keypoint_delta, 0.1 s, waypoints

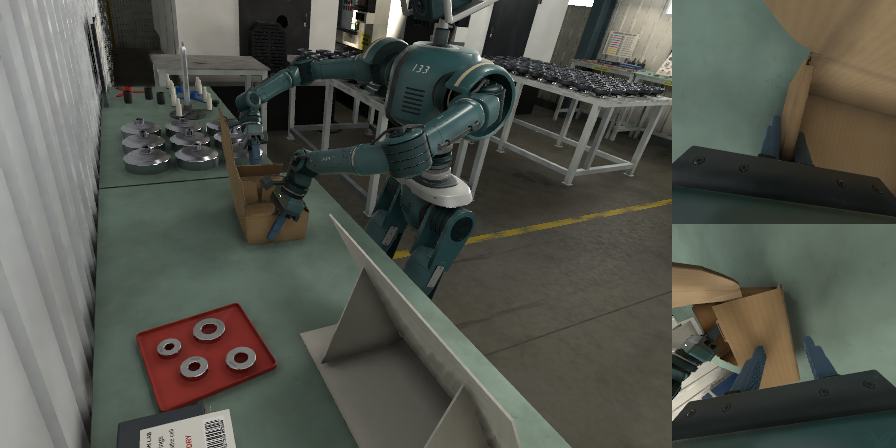R -202 510 1219, 20 82 -54, -30 58 76, 53. L -119 575 948, -39 91 -16, -38 -1 92, 11. Base. Camera 1454, 4 49 87, 100 -9 0

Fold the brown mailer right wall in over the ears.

R510489471501502499497506509 L499509503499500501502499493 B500500500
